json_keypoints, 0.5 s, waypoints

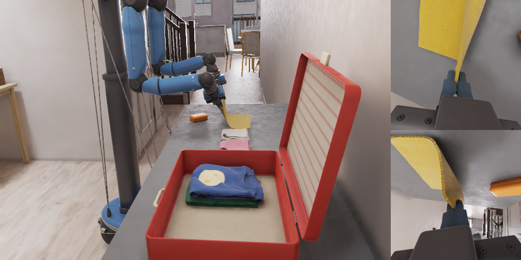R 427 -83 122, 21 70 -68, -96 1 -29, 3. L 433 128 104, 32 0 -95, -95 -1 -32, 7. Base. Camera 529 -1787 574, -13 94 -32, 99 12 -4
{"right": {"points": [401.1, -167.2, 203.9, 437.6, -83.1, 125.7, 415.9, -82.8, 119.1]}, "left": {"points": [394.4, 127.8, 217.2, 420.4, 127.8, 99.3, 445.5, 128.0, 107.9]}, "base": [0.0, 0.0, 0.000]}

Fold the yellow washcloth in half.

{"right": {"points": [462.2, -169.9, 204.0, 497.3, -85.8, 125.3, 477.8, -85.6, 119.5]}, "left": {"points": [474.5, 125.4, 222.0, 483.8, 125.1, 102.0, 503.6, 125.2, 105.2]}, "base": [0.2, 0.7, 0.000]}
